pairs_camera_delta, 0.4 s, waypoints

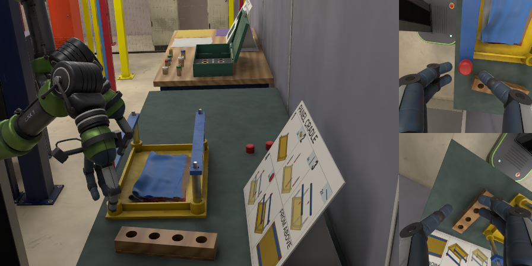R -185 128 901, 4 91 40, -54 -32 78, 41, tips 0 -30 145, 12 29 147, -12 29 146. L -224 40 1115, -3 91 42, 100 4 -3, 43, tips 0 30 145, 12 -30 146, -12 -30 146. Base. Camera 668, -4 -91 -40

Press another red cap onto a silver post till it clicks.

R: position x=+0 y=+0 z=+0 grip=+1 thumb thumb_x=+0 thumb_y=+0 thumb_z=+0 index index_x=+0 index_y=+0 index_z=+0 middle middle_x=+0 middle_y=+0 middle_z=+0 | L: position x=+114 y=-56 z=+95 rotation rx=-1.2 ry=-6.0 rz=-6.9 grip=+1 thumb thumb_x=+0 thumb_y=+0 thumb_z=+0 index index_x=+0 index_y=+0 index_z=+0 middle middle_x=+0 middle_y=+0 middle_z=+0
